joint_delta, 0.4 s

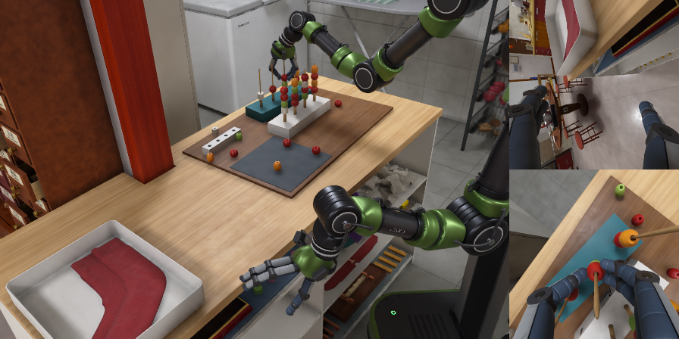R joints 51 34 80 24 -80 126, 509 -711 134, -1 -22 -98, -100 -3 1, 17, tips 0 -17 145, 12 17 146, -12 18 146. L joints 15 5 113 0 -104 0, 592 353 102, 78 20 -60, -58 -15 -80, 126, tips 0 75 145, 12 -74 147, -12 -74 147. Torso joints 636. Base. Camera 581 1011 861, 3 -83 -56, -100 0 -6

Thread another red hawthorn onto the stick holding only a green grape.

R501501498501497501499t500499500i500501500m500501500 L500500501500499500500 B500500500
